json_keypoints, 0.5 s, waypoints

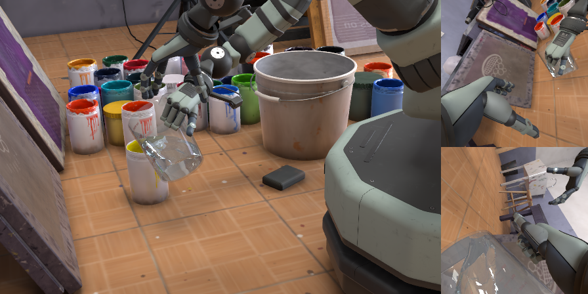R 590 61 216, 37 44 -82, -22 90 38, 0, tips 56 80 66, 19 38 55, 5 38 51, -10 36 45. L 479 195 365, 0 0 -100, -100 0 0, 81, tips 13 10 103, 18 -89 104, 3 -89 105, -11 -90 102. Camera -35 1045 710, 42 -81 -41, -90 -44 -4
{"right": {"points": [545.9, 8.1, 314.0, 592.2, 51.8, 211.7, 587.8, 69.8, 219.4], "thumb": [56.3, 79.8, 66.4], "index": [18.6, 38.3, 54.7], "middle": [4.6, 37.6, 50.6], "ring": [-10.0, 35.6, 45.2]}, "left": {"points": [479.7, 195.3, 484.9, 429.1, 195.2, 365.0, 529.7, 195.2, 364.8], "thumb": [12.6, 10.3, 103.3], "index": [17.7, -89.0, 104.3], "middle": [3.4, -89.5, 105.3], "ring": [-10.5, -90.1, 102.1]}}

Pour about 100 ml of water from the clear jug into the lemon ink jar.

{"right": {"points": [545.0, 8.4, 314.7, 592.2, 51.4, 212.6, 587.7, 69.4, 220.1], "thumb": [54.3, 80.0, 66.5], "index": [18.6, 39.3, 51.7], "middle": [4.6, 38.6, 47.6], "ring": [-10.0, 36.9, 43.3]}, "left": {"points": [479.9, 195.5, 485.8, 429.4, 195.4, 365.9, 530.0, 195.4, 365.7]}}
